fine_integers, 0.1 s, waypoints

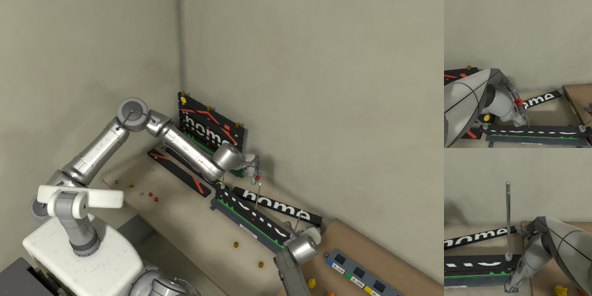R 631 -418 181, 23 44 -87, 89 -46 0, 104, tips 9 -10 133, 25 112 135, 7 113 135, -11 113 131. L 664 -198 340, 9 -40 -91, -98 -21 0, 5, tips 17 -35 122, 18 -66 124, 7 -47 73, -11 -45 65. Base. Camera -131 -519 1270, 62 39 -68, 56 -83 4
63063,-41828,18099,-23993,-14492,-6343,10370,871,-1039,13293,2499,11225,13492,651,11278,13528,-1124,11315,13132,66408,-19789,34017,22108,-17811,4778,510,1717,-3548,12244,1831,-6627,12364,711,-4729,7258,-1104,-4474,6464,0,0,0

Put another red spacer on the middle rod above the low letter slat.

63081,-41840,18043,-23987,-14488,-6342,10370,896,-1050,13304,2509,11281,13494,645,11298,13525,-1119,11335,13128,66574,-21185,33498,22114,-17802,4797,0,1631,-3901,12184,1873,-6313,12248,711,-4733,7275,-1106,-4471,6474,4,-25,0
